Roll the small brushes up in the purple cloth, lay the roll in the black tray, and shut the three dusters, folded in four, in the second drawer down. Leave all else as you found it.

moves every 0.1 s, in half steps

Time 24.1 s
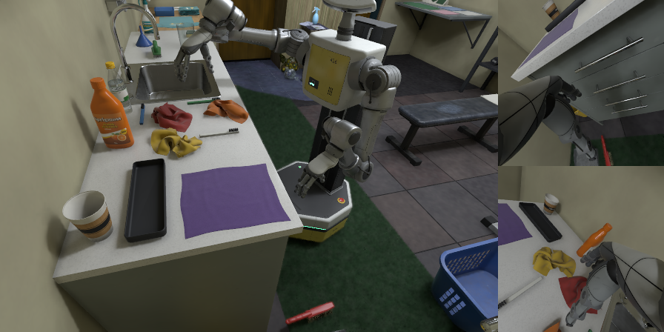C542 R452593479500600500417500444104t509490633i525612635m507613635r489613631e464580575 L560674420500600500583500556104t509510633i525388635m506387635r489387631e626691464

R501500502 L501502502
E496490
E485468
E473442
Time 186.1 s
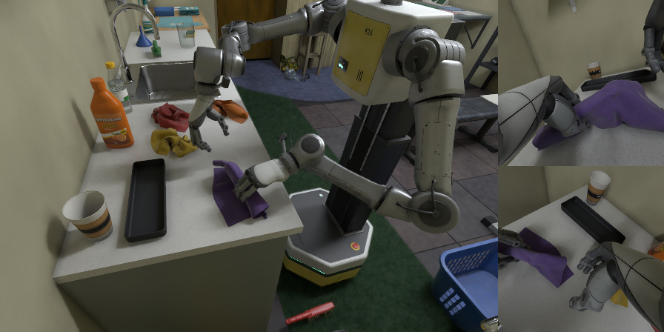C542 R473620417543590503422539451060t512513634i525589636m506588635r488589631e487572517 L494638377444583501565544562005t516466635i526443636m506446635r488446632e616626351

R507488540494488529500 Lt502484496
R511492537492488529500 Lt502484496
R516498536490488529500 Lt502484496
R518502534489488526500 Lt502484496
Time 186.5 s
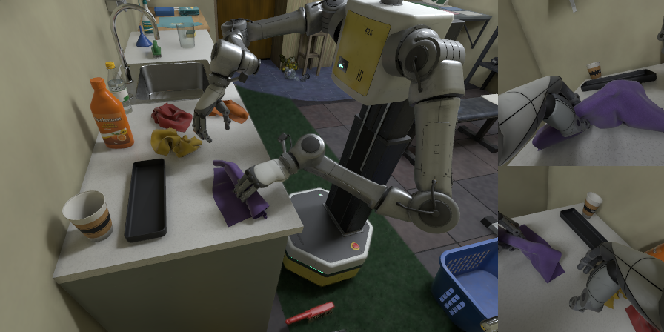C542 R474618424522598501420518442060t512513634i525589636m506589635r488589631e486573529 L494638376444583501565544562005t516466635i526443636m506446635r488446632e616626351

R520506532489488526500 Lt502484496
R523508531488490528500 Lt502484496
R523508531486490528500 Lt502484496
R523510531486488528500 Lt502484496
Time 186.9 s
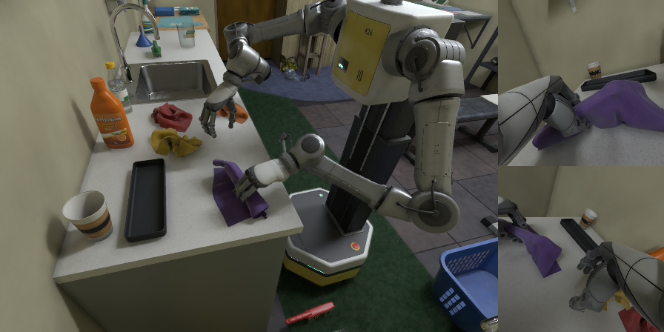C542 R478619430501600492424496435060t512513634i525589636m506589635r488589631e488578540 L494638377444583501565544562005t516466635i526443636m506446635r488446632e616626351

R521510530489488526500e514522545 Lt502484496
R517508526492492521500e512516535 Lt502484496
R513506517493494513500e510514524 Lt502484496
R507506507497498507500e504506511 L502502502t502484496
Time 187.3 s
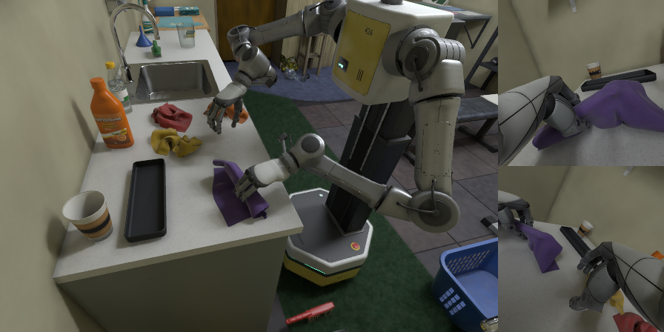C542 R481620435486598485430480431060t512513634i525589636m506589635r488589631e491583548 L494638377444583501565544562005t516466635i526443636m506446635r488446632e616626351

Lt502484496
R502502502500500500500 Lt502484496
Lt502484496
Lt502484496
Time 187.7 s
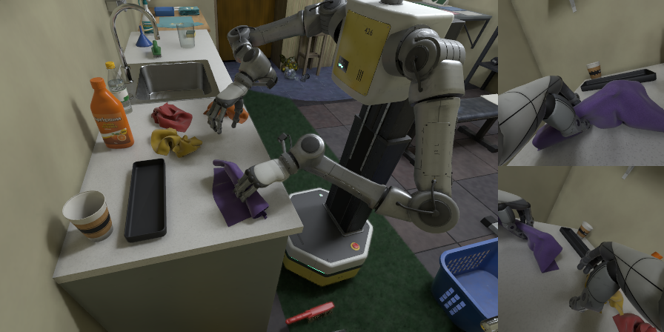C542 R481620435485598485430479431060t512513634i525589636m506589635r488589631e491584548 L494638377444583501565544562005t516466635i526443636m506446635r488446632e616626351

Lt502484496
Lt502484496
Lt502484496
Lt502484496
L502500502500502498500t502484496
L502500502499504494500t502484496
L502500502498508487500t502484496
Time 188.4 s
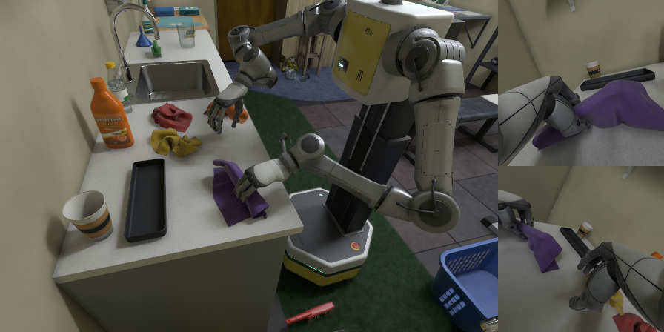C542 R481620435486598485430479431060t512513634i525589636m506589635r488589631e491584548 L494638377445584501567543561005t516466635i525443636m506446635r488446632e615625351

L502500502498512481500t502484496
L501498504496514479500t502484496
L501498504496514477500t502484496
L501498506496514477500t502484496
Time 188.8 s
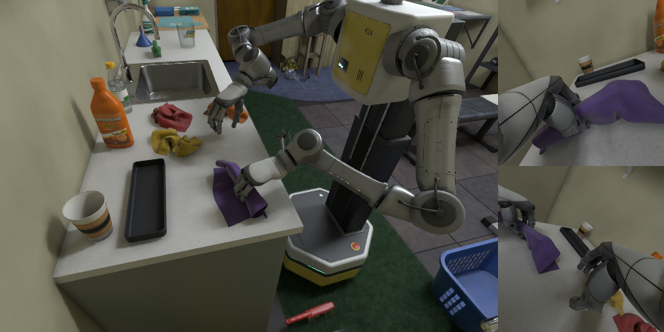C542 R481620435485598485430479431060t512513634i525589636m506589635r488589631e491584548 L494638377458591504578534553005t516466635i525443636m506446635r488446632e611619344

L501498504496514477500t502484496
L501498504496514477500t502484496
L501498504494514477500t502484496
L499498504494514477500t502484496
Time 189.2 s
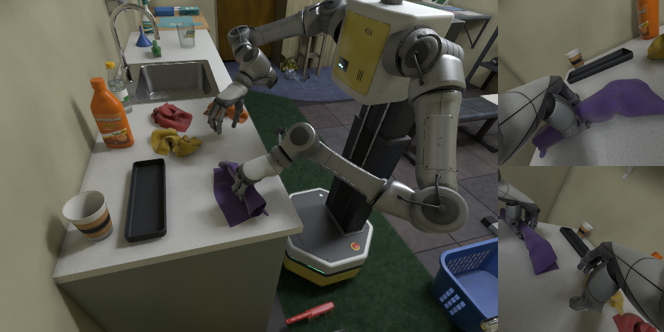C542 R481620435485598485430479431060t512513634i525589636m506589635r488589631e491584548 L495639378474596504587521544005t516466635i526443636m506446635r488446632e604612339

L499496504494512477500t502484496e456454477
L499498504497512475500t502484496
L499498504499510475500t502484496
L500498502503508474500t502484496
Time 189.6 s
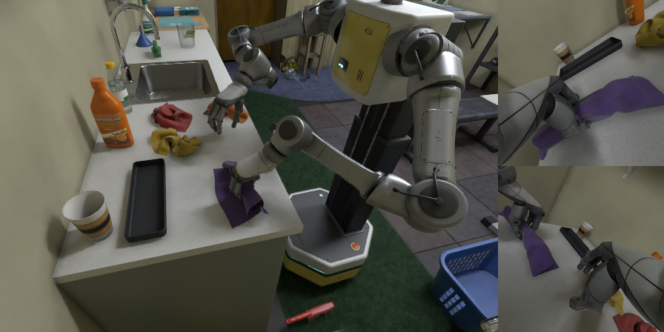C542 R481620435485598485430479431060t512513634i525589636m506589635r488589631e492584548 L495639378492600503593507536005t516466635i526443636m506446635r488446632e596604336

L500498502505506474500t502484496
L498498502507504475500t502484496
L498500502507504473500t502484495
L498500502507504473500t502484495
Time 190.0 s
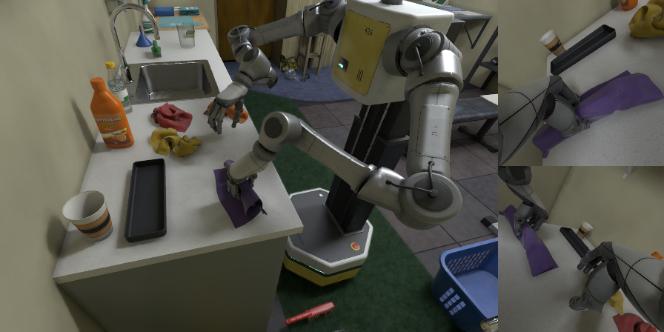C542 R481620435485598485430479431060t512513634i525589636m506589635r488589631e492584548 L496639378511599508594487533005t516465635i526443636m506446635r488446632e589598335

L498498502505504474500t502484496
L498498502505504474500t502484496
L498498502505504473500t502485496
L498500502507502473500t502484496
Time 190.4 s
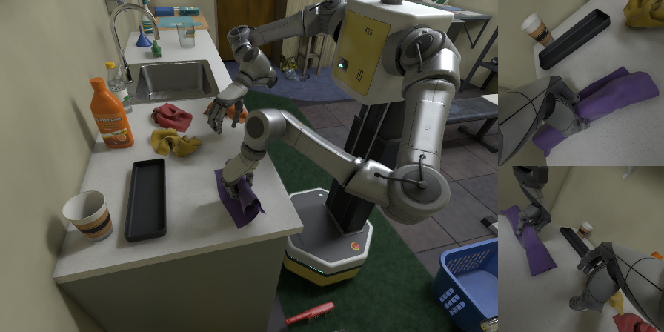C542 R481620435485598485430479431060t512513634i525589636m506589635r488589631e492584548 L496638379530595511590468529004t516465635i526443636m506446635r488446632e581594335

L497500504505502474500t502484496
L498500502505504474500t502485496
L498498502505504474500t502485496
L498498502505504474500t502485496
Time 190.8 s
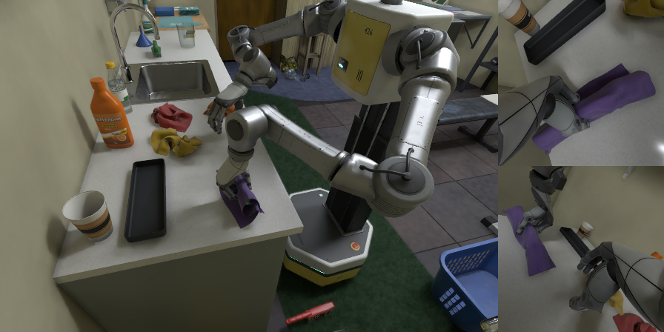C542 R481620435485598485430479431060t512513634i525589636m506589635r488589631e492584548 L496638379548587515583450525004t516465635i526443636m506446635r488446632e573591338

L500500502505504474500t502485496
L500500502505502474500t502485496
L499500504505502473500t502485496e454478518
L498500502503504472500t502485496e452464515
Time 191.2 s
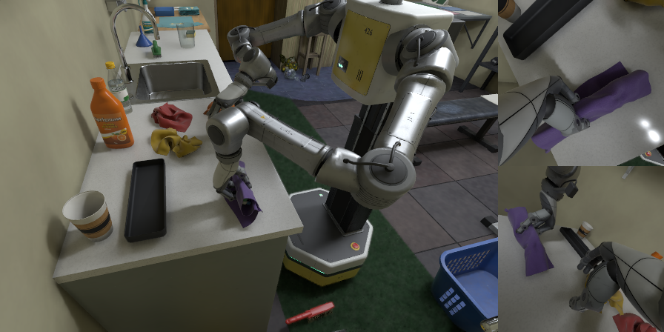C542 R481620435485598485430479431060t512513634i525589636m506589635r488589631e491584548 L496638379564575517572434521003t516464635i526443636m506447635r488446632e565589341

L498498502503504474500t502485496e452458515
L498498502505502474500t502485496e454458518
L500498502505502474500t502485496e453462522
L498498502503502474500t502485496e452462525
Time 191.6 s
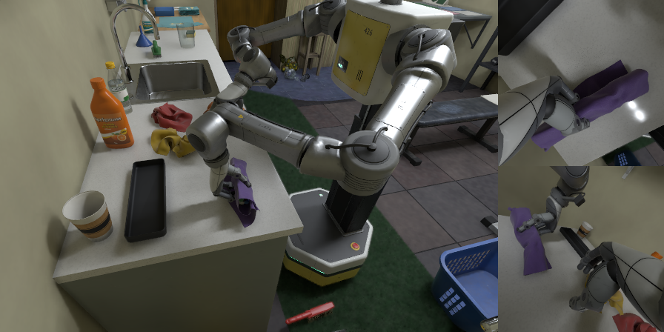C542 R481620435485598485430479431060t512513634i525589636m506589635r488589631e491584548 L496637379578560518558420517003t516464635i526443637m506447635r488446632e556581344

L498500502503502474500t502485496e452464529
L500500502503502476500t501486496e456470530
L500498500501502482500t501486496
L500498502502500490500t501486496e474486519
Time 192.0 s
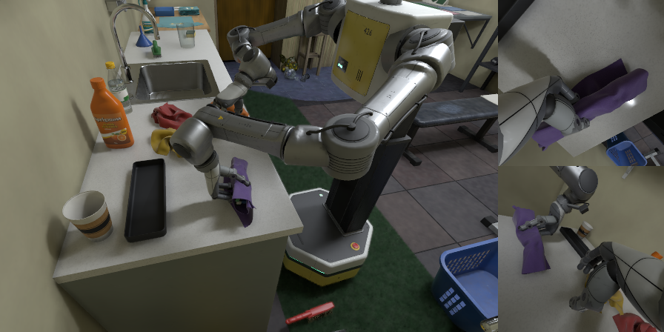C542 R480620435486598485430479431060t512513634i525589636m506589635r488589631e491584548 L496636379587545518543411514002t516463634i526443637m506447635r488447632e548575349

L502500500501500496500t501486496r500503499
Lt501486496
Lt501486496
Lt501486496
Lt501486496
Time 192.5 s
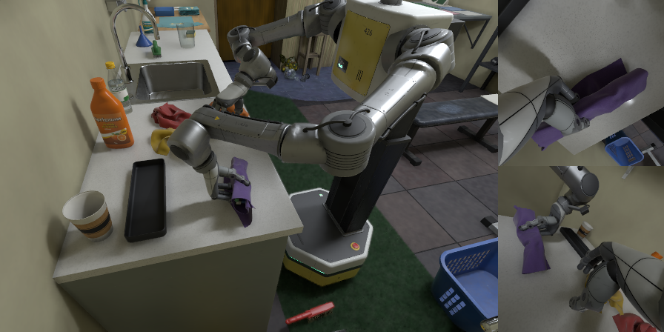C542 R481620435486598485430479431060t512513634i525589636m506589635r488589631e491584548 L496636379588544518542410514002t516463634i526443637m506447635r488447632e547574350

Lt501486496
L502502500t501486496
Lt501487496
Lt501487496
Lt501487496
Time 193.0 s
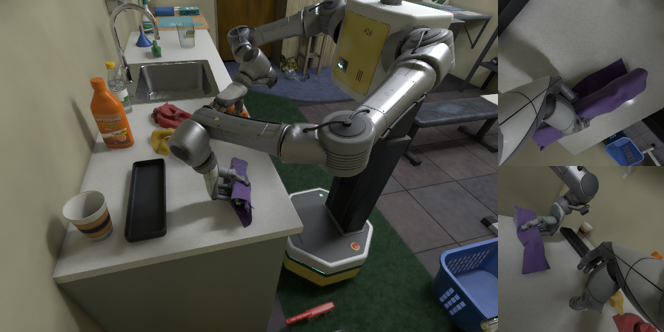C542 R481620435486598485430479431060t512513634i525589636m506589635r488589631e491584548 L496636379588544518542410514002t516463634i526443637m506447635r488447632e547575350

Lt501487496
Lt501487496
Lt501487496
Lt501487496
Lt501487496
Lt501487496
Lt501487496
Lt501487497
Lt501487497
Lt501487496
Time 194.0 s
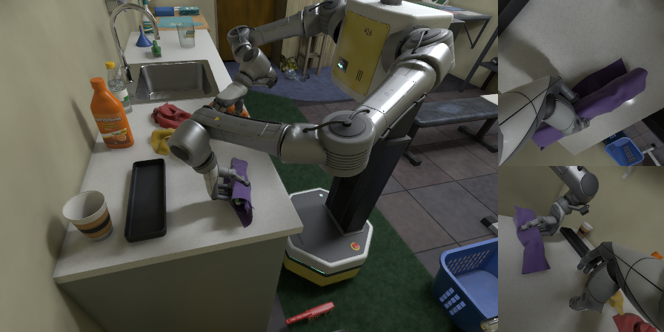C542 R481620435486598485430479431060t512513634i525589636m506589635r488589631e491584548 L496636379588544518542410514002t516463634i526443637m506447635r488447632e547575350

Lt501487496
Lt501487496
Lt501487496
Lt501487496
Lt501487496
Lt501487496
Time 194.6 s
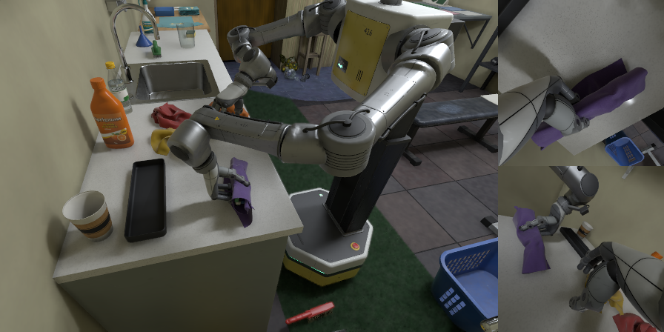C542 R481620435486598485430479431060t512513634i525589636m506589635r488589631e491584548 L496636379588544518542410514001t516462634i526443637m506447635r488447632e547575350

Lt501488497
Lt501488497
Lt501488497
Lt501487496
Lt501487496
Lt501487496
Lt501488497
Lt501488497
Lt501488496
Lt501487496
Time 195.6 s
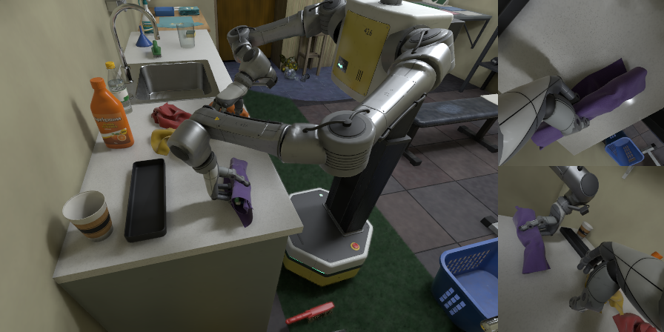C542 R481620435486598485430479431060t512513634i525589636m506589635r488589631e491584548 L496636379588544518542410514001t516462634i526443637m506447635r488447632e547575350

Lt501487496
Lt501488497
Lt501488497
Lt501488497
Lt501487496
Lt501487496
Lt501487496
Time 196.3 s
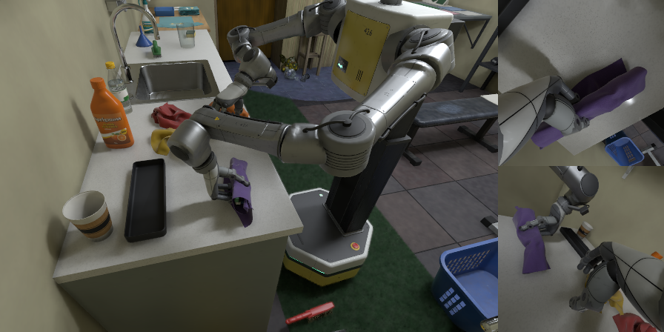C542 R481620435486598485430479431060t512513634i525589636m506589635r488589631e491584548 L496636379588544518542410514001t517462634i526443637m506447635r488447632e547575350

Lt501488497
Lt501488497
Lt501488497
Lt501488496
Lt501487496
Lt501488496
Lt501488497
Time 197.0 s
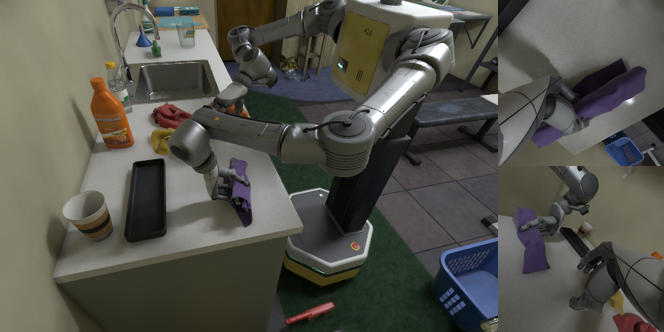C542 R481620435486598485430479431060t512513634i525589636m506589635r488589631e491584548 L496636379588544518542410514001t517462634i526443636m506447635r488447632e547575350

Lt501488497
Lt501488497
Lt501487496
Lt501487496
Lt501487496
Lt501488496
L502500500499500506500t501488496
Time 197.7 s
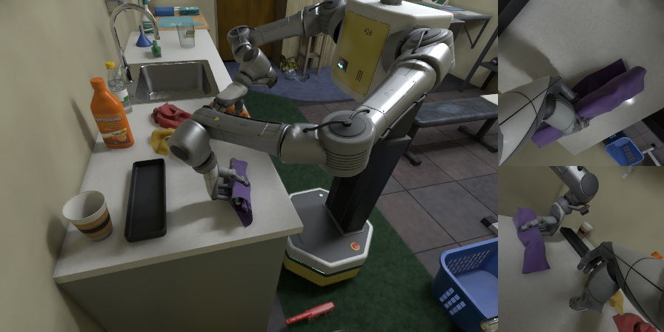C542 R481620435486598485430479431060t512513634i525589636m506589635r488589631e491584548 L496636379588544518542410514001t517462634i526443636m506447635r488447632e547575350

L500502500498498512500t501488497e502482490
L498504500499496518500t501488497
L496504501500496522500t501488497
L496504501499494524500t501487496
